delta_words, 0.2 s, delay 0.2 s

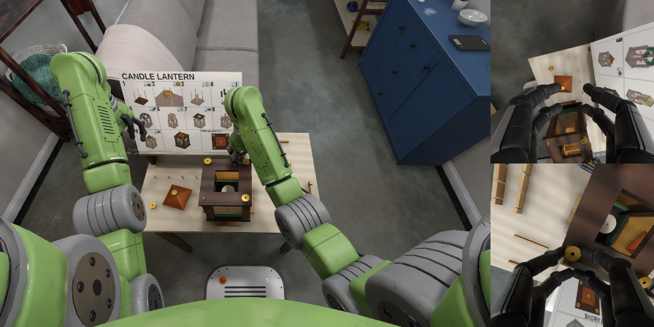R -2 639 395, 1 100 0, -91 1 -41, 19, tips 18 -16 146, 18 19 146, -18 7 143, -18 -6 143. L -348 552 394, 0 100 0, 26 0 97, 32, tips 19 23 146, 18 -24 147, -18 -24 147, -18 24 146. Base. Camera 1651, 0 87 50, 100 0 0

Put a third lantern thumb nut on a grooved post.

R right 15 near 1 cw 57 close 15t500511496i500483494m500496498r500504498 L right 0 close 1t500499500i500500500m500500500r500499500 B500500500
